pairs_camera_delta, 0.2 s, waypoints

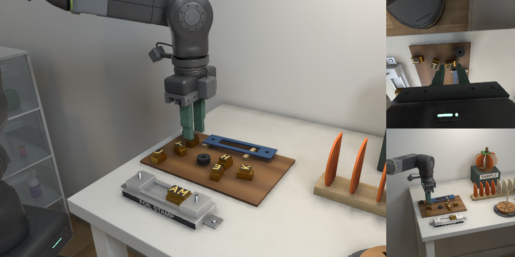R 1 2 693, 4 90 43, 56 -38 74, 29. Camera 1144, -4 -90 -43

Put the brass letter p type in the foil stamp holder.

position x=+0 y=+8 z=+4
